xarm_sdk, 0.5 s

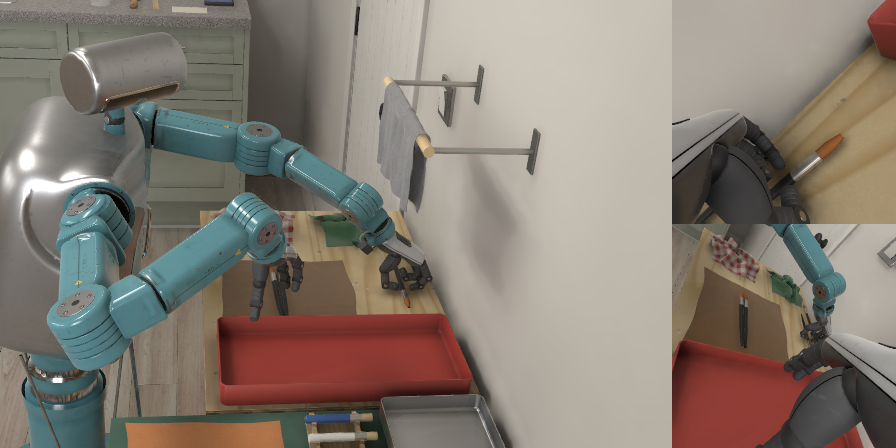R 401 -326 173, 0 0 -100, 57 82 -1, 96, tips 15 -12 123, 21 106 124, 4 106 125. L 705 -30 0, 0 0 -100, -100 0 0, 11, tips 17 -29 106, 18 -65 107, 7 -44 75. Base. Camera 262 -1662 1019, 15 87 -46, 99 -14 8
right.set_servo_cartesian([401.5, -325.9, 172.5, -179.7, 0.0, 145.6])
right.set_gripper_position(850)
right.move_thumb(15.0, -12.0, 123.1)
right.move_index(21.2, 105.6, 124.2)
right.move_middle(4.1, 106.3, 125.3)
left.set_servo_cartesian([705.2, -29.7, 0.0, 179.9, 0.2, -89.8])
left.set_gripper_position(96)
left.move_thumb(17.1, -28.6, 106.0)
left.move_index(17.6, -65.3, 107.4)
left.move_middle(6.6, -43.6, 74.6)
base.move(0.0, 0.0, 0.0)

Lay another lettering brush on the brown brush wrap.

right.set_servo_cartesian([401.5, -325.8, 172.6, -179.7, 0.0, 145.6])
left.set_servo_cartesian([704.9, -29.3, -7.0, 179.9, 0.2, -89.8])
left.set_gripper_position(99)
left.move_thumb(17.2, -28.5, 106.0)
left.move_index(17.6, -65.4, 107.4)
left.move_middle(6.6, -43.0, 74.2)
